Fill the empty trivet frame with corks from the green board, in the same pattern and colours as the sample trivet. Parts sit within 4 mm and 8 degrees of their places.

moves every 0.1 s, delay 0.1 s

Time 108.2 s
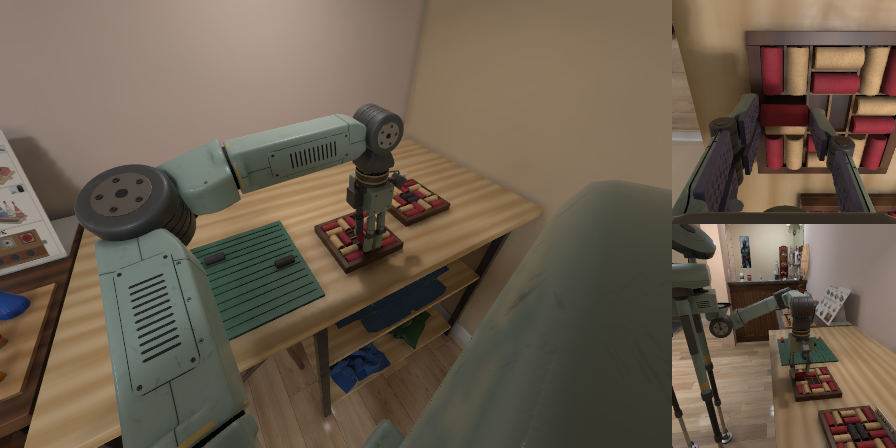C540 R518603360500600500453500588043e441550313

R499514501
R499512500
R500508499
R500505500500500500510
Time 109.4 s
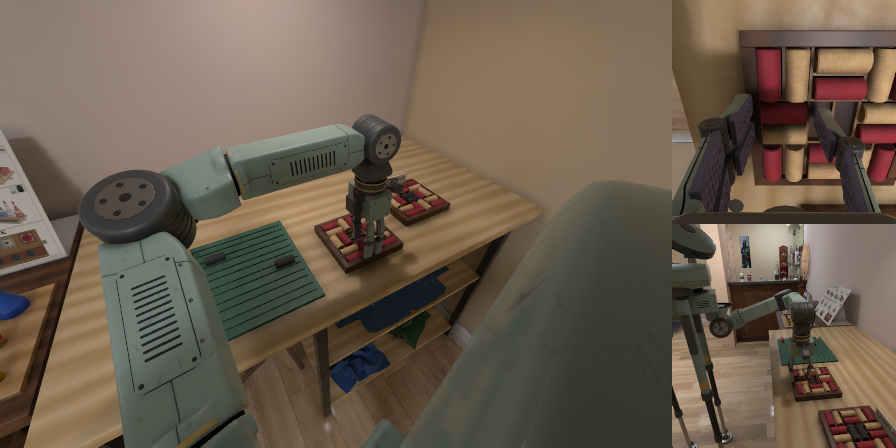C540 R517605360500600500453500588055e440551313

R482486497500517500500
R474492495500525500500
R468496493500531500500
R464499492500534500500
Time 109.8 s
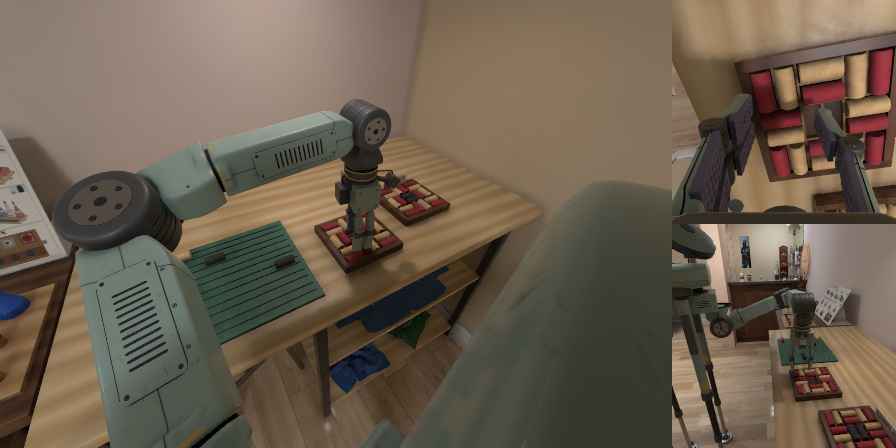C540 R509600358500600500480500598055e432552308

R462500492500536500500
R463500492500536500500
R463500492500536501500e478501476
R463501492500536501500e479499475
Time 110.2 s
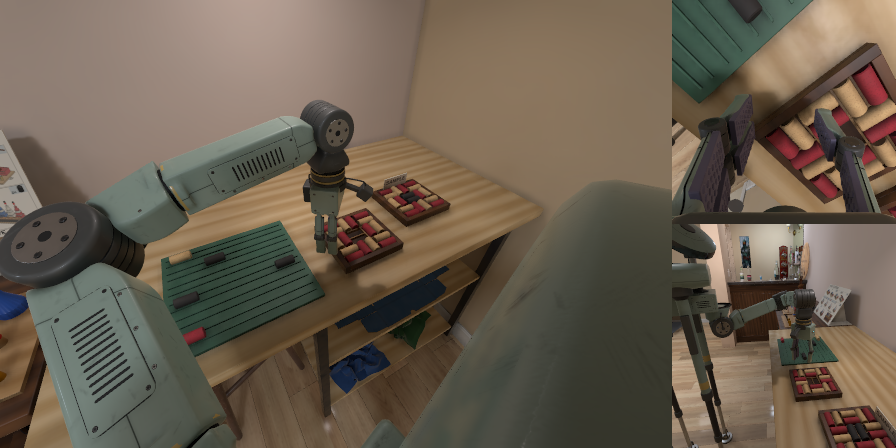C540 R493600355501600501532499595055e421557299

R463503492499535501500e480499474
R464506492499536500500e481500474
R468508493500531500500e484505478
R474508494500525500500
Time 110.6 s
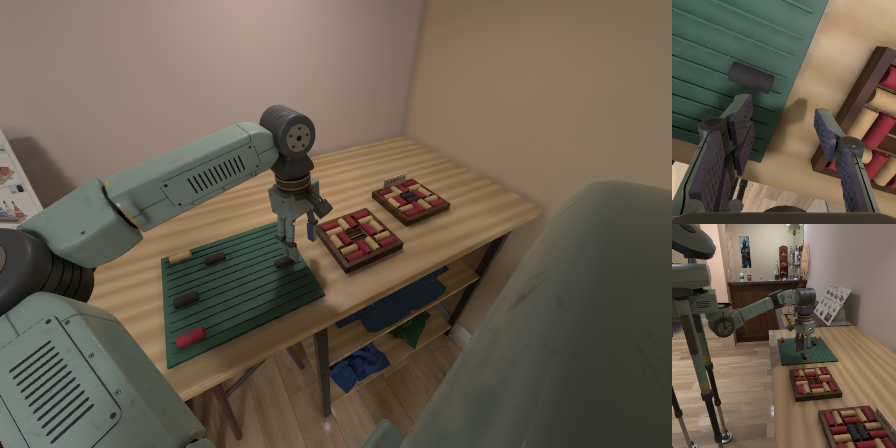C540 R477601352500600500575500567055e413558288

R482507496500517501500
R489505498500511501500
R496503499
R499501500
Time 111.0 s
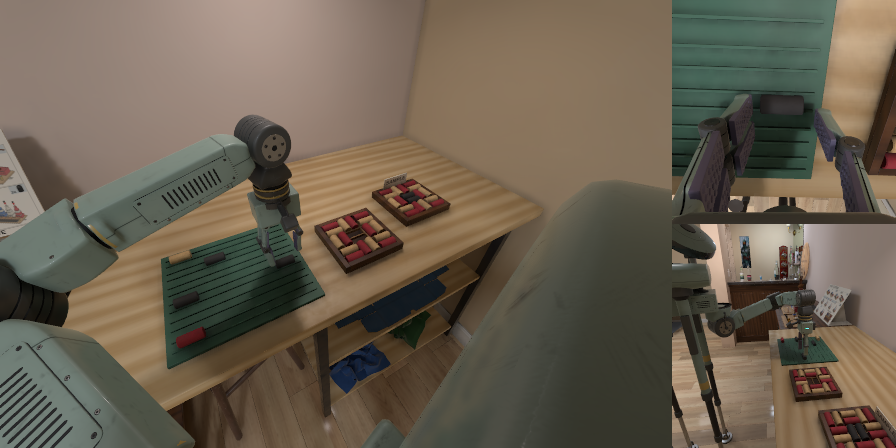C540 R471604350500600501588500548055e410561285

R500500500500500500500
hold
R500501500
R500505501
R500510501499500500500
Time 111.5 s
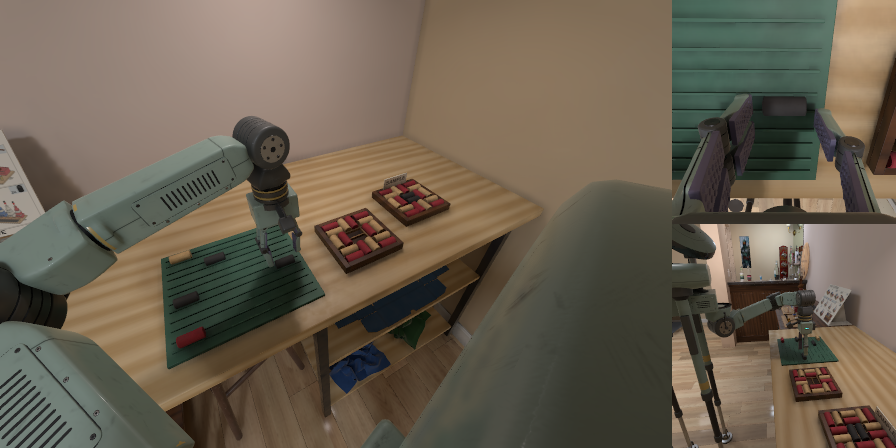C540 R470604350500600501588500548055e410561285

R501511500
R501509500500501500496
R500505500
R499503500500500500486
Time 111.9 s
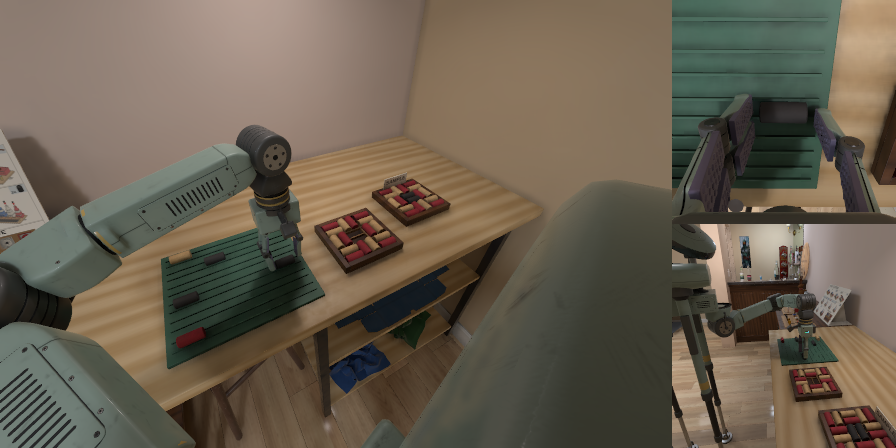C540 R471608351500600500588500547053e410563286

hold
R500501500
hold
R500499500
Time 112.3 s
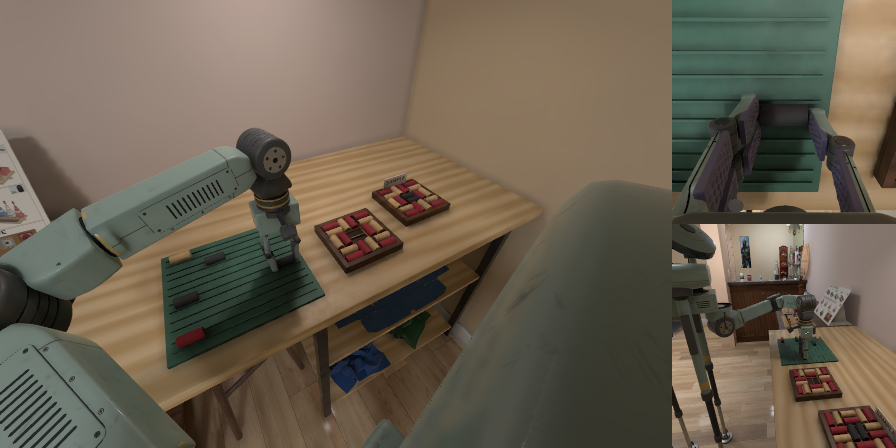C540 R471609351500600500588500547044e410563286

R500493500500500500495
R501487501
R506483503
R513482507
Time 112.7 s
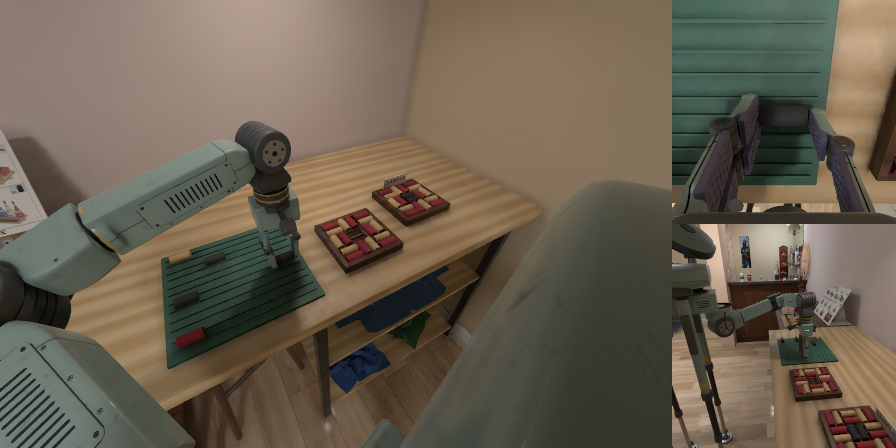C540 R471604351500600500588500547044e411561286

R524484514
R535490520
R544496526
R548499529
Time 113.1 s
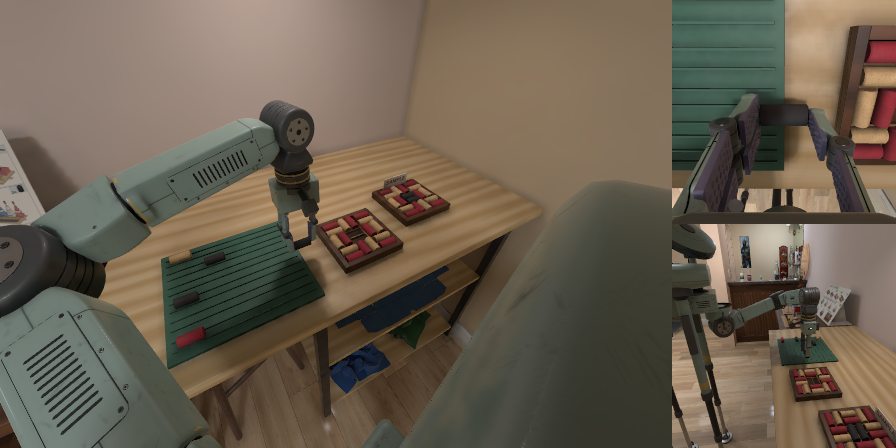C540 R485600359500600499588501547043e421557298

R551500530
R549501528
R544503525
R535505520
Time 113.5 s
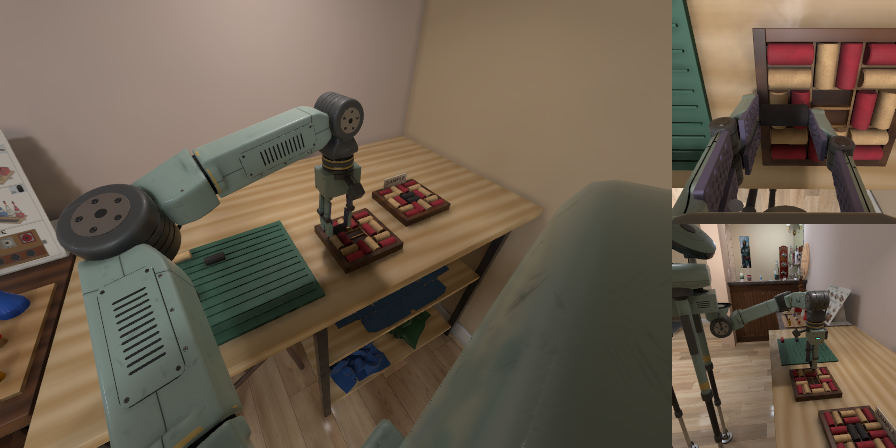C540 R506600370499600499588501547043e438555313

R524506515
R514505509
R506503504
hold
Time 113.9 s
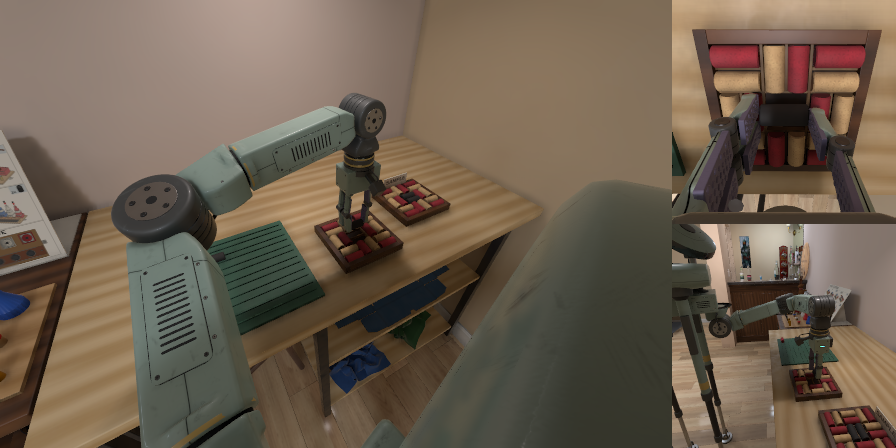C540 R513602374500600500588500547043e445556318

hold
hold
R499505500
R499509500
R500511500
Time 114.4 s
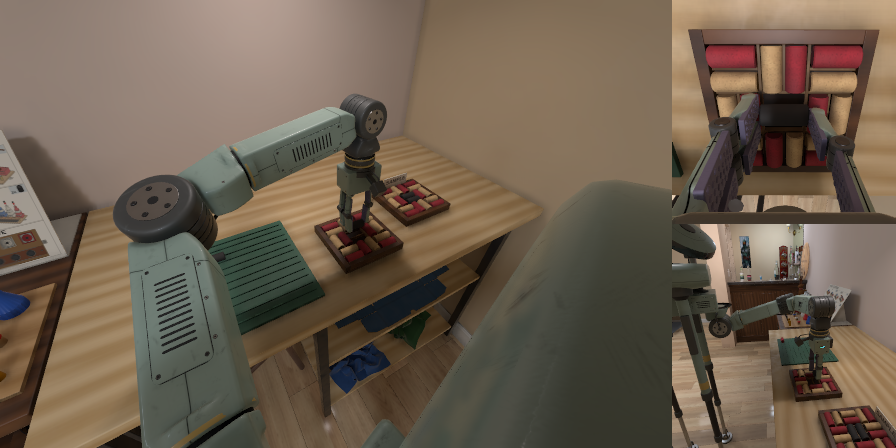C540 R513603375500600500588500547043e444557318

R500509500
R500507500
R500504500500499500510
R500502500500499500505
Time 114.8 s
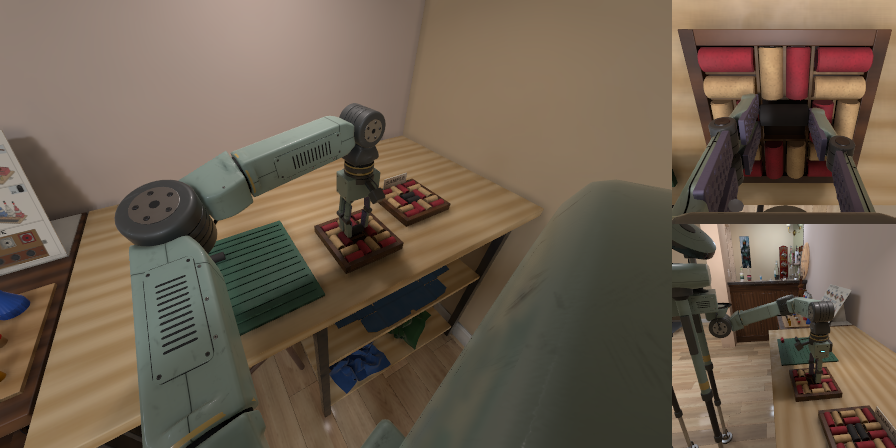C540 R513607374500600500588500547043e444558318

R500500500500500500500
hold
R500499500500500500506
R500493500
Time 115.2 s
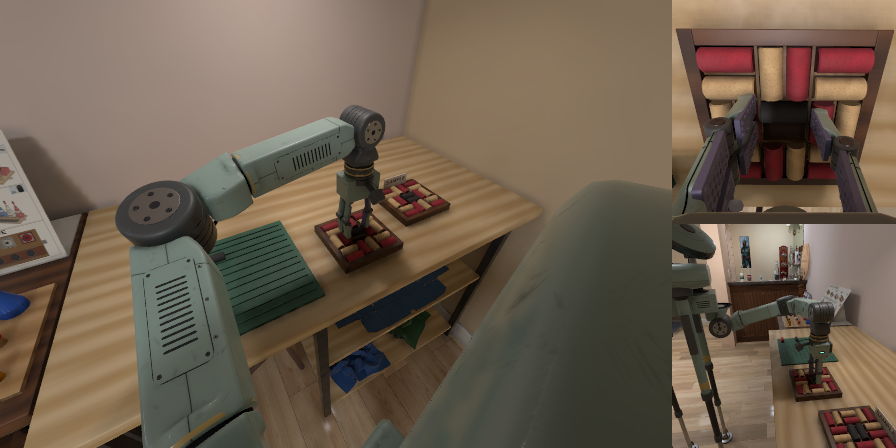C540 R513607375500600500588500548049e444558318

R499487500
R494482498
R487482496
R473486493
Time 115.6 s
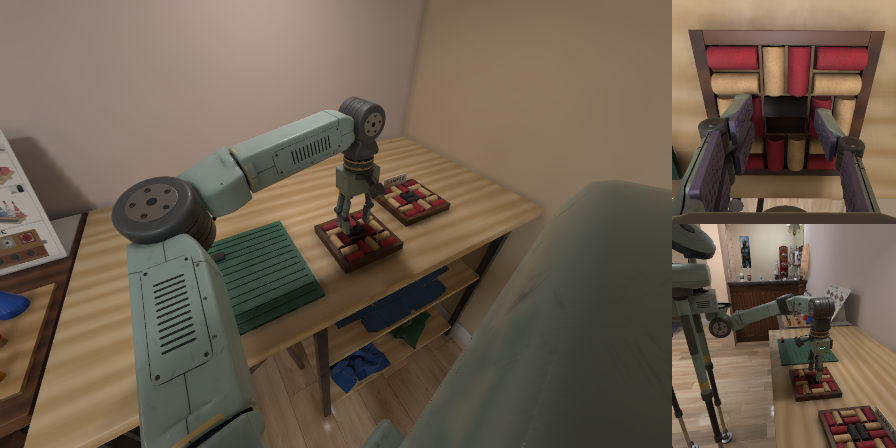C540 R511601374500600500588500548055e442555316

R460492490
R450496487
R446499485
R445500485
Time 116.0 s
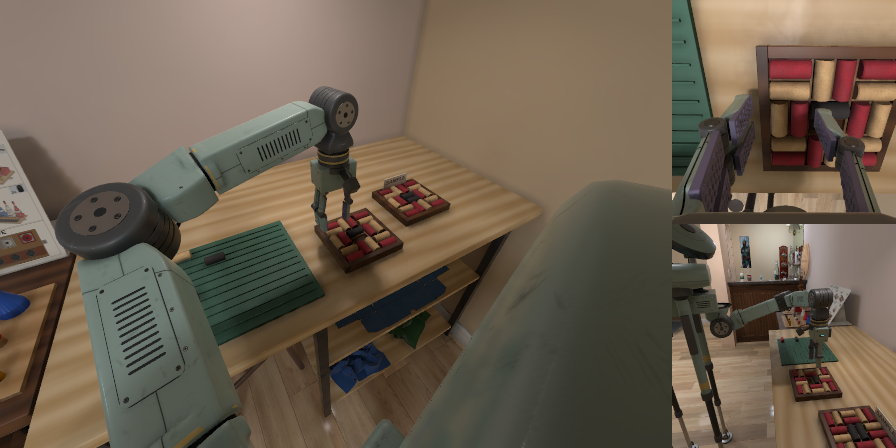C540 R493598370500600500588500548055e428555306

R444500485
R443500485
R443501485e473497462
R443502485e477491460
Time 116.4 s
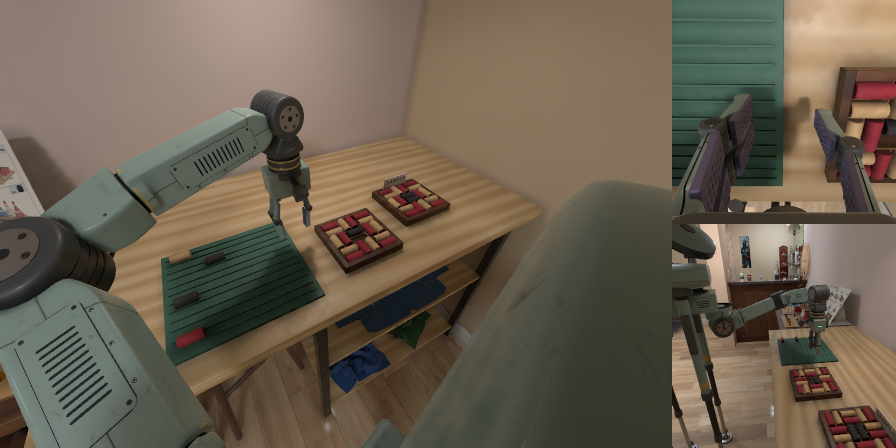C540 R470598363500600500588500548055e415556291

R443503484e479496462
R443506484e480506465
R446510486e483509468
R452511487
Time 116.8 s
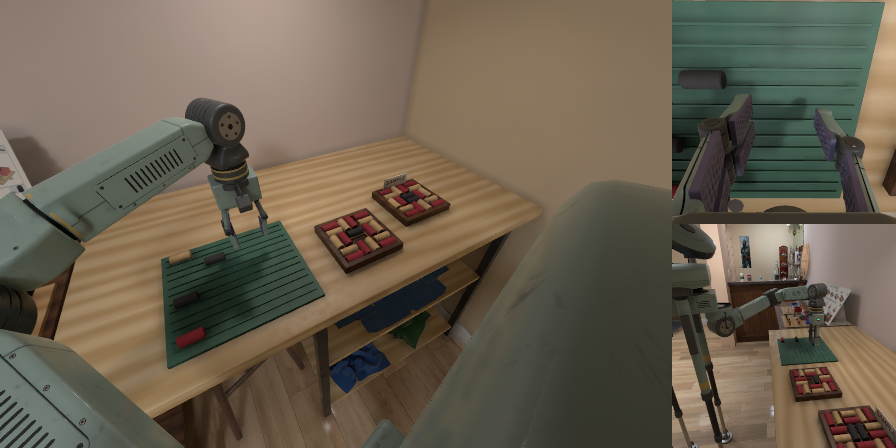C540 R445600357500600500588500548055e406557276

R460509489
R473507493
R484505496
R492503498
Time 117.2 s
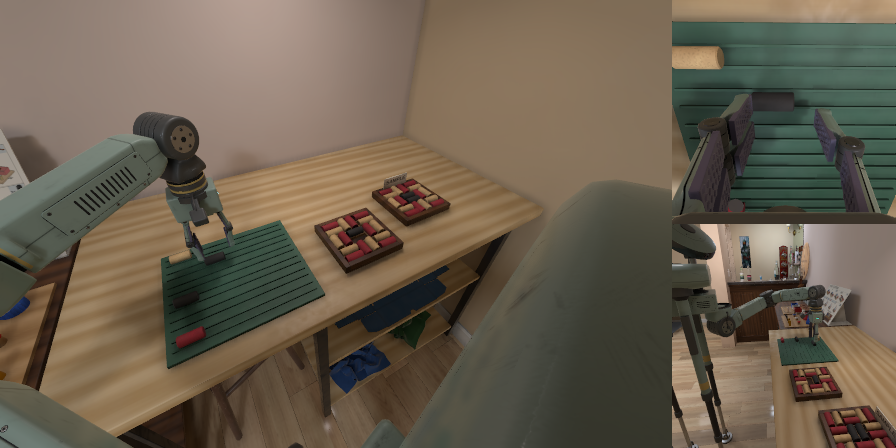C540 R431603353500600500588500548055e403560269

hold
hold
hold
R501505501
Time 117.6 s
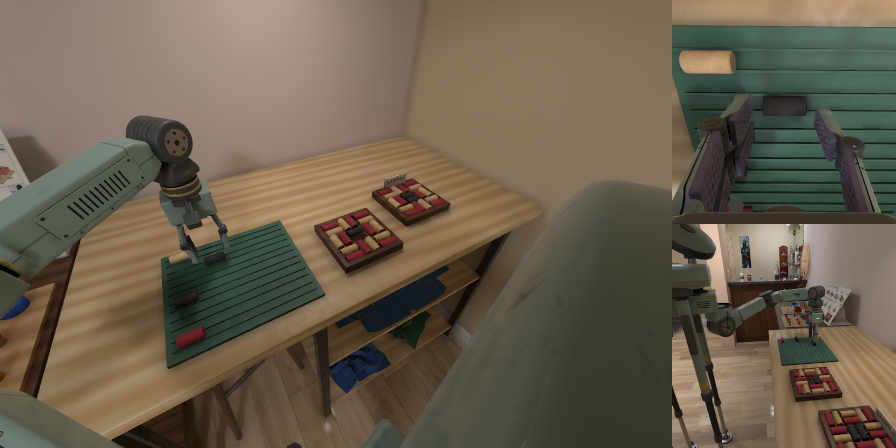C540 R429604353500600500588500548055e403560268

R501510501500501500500
R500511500
R500508500500500500496
R500506500
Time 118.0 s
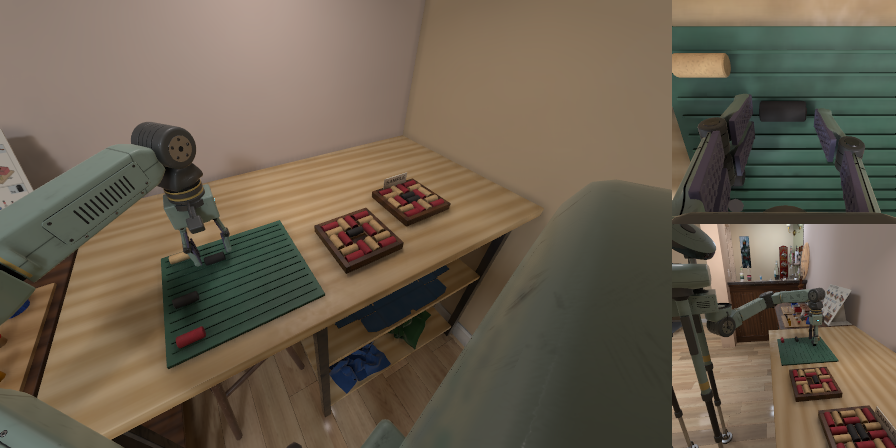C540 R429607353500600500588500547055e402562268

R500504500500500500485
hold
hold
hold
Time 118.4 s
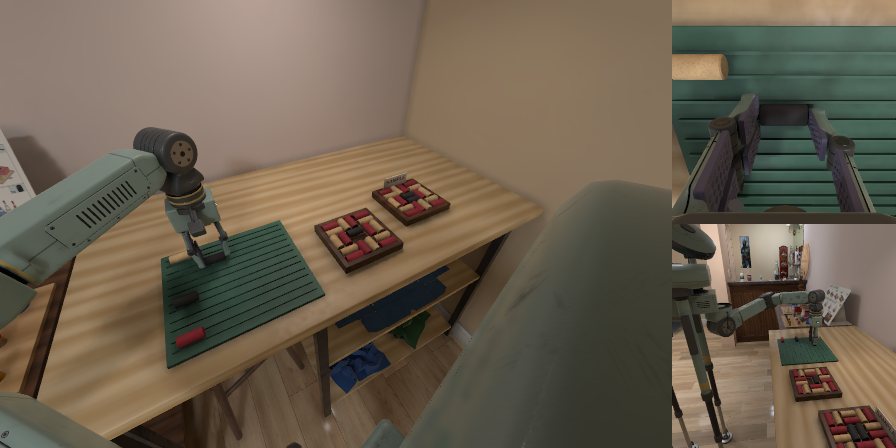C540 R429609353500600500588500547044e402562268

R500499500
R500493500500500500495
R501487500
R507482501
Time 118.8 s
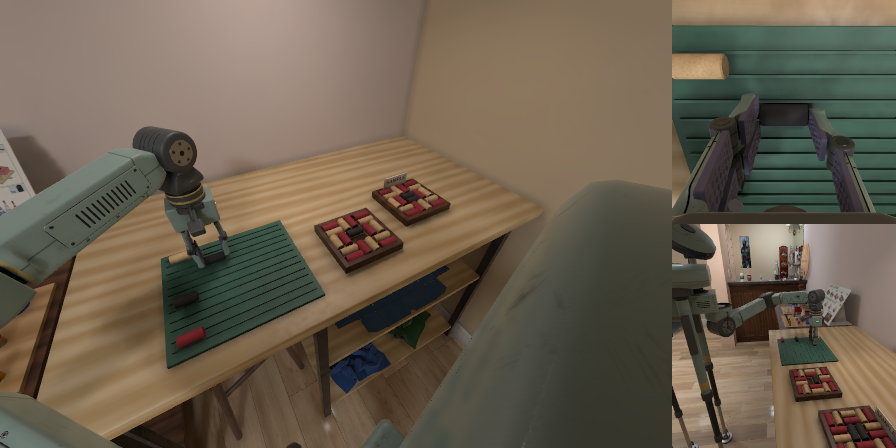C540 R429607353500600500588500547044e403561268

R515481503
R528484506
R540490508
R551495510
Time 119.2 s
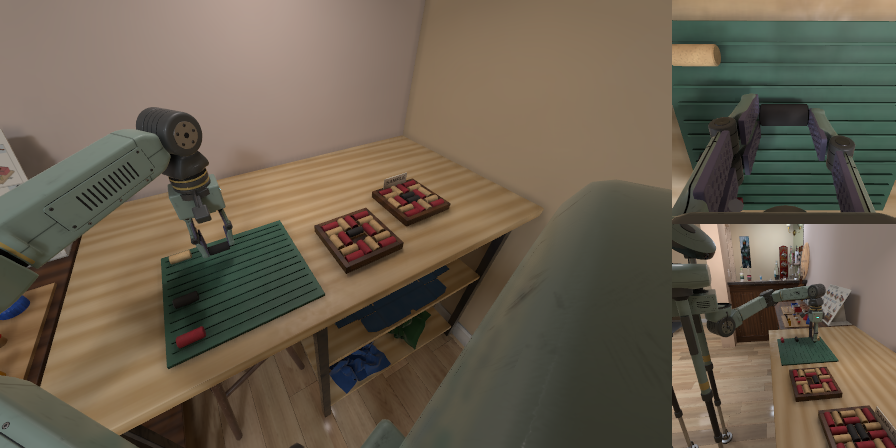C540 R438600355500600500588500547043e406557274

R556499511
R558500512
R558500512
R559500512
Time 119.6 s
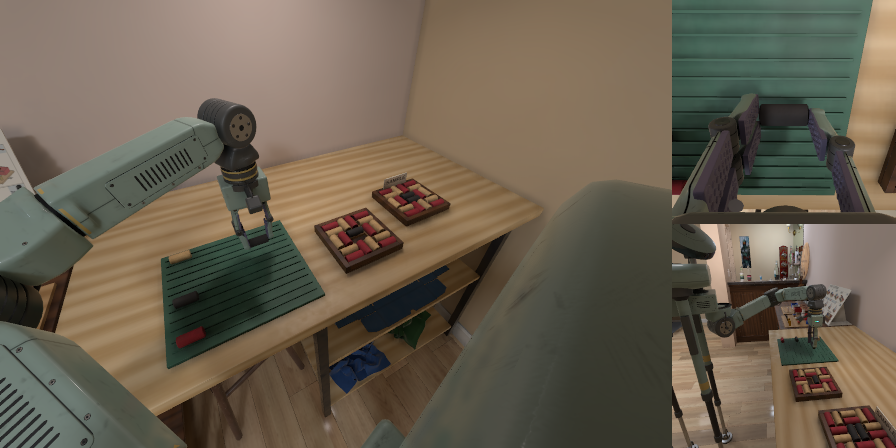C540 R462599359500600500588501547043e414554287

R559500512
R558500511
R558500511
R558500512
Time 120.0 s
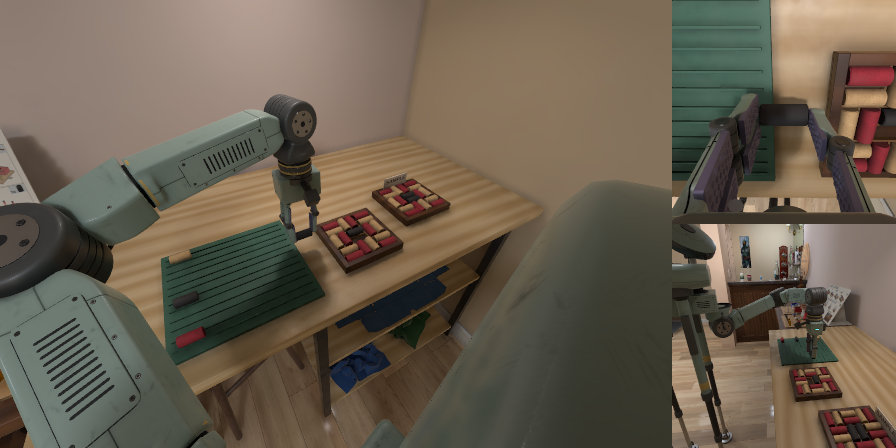C540 R487599364500600499588501547043e427551302

R556500512
R550503510
R540505507
R527506505
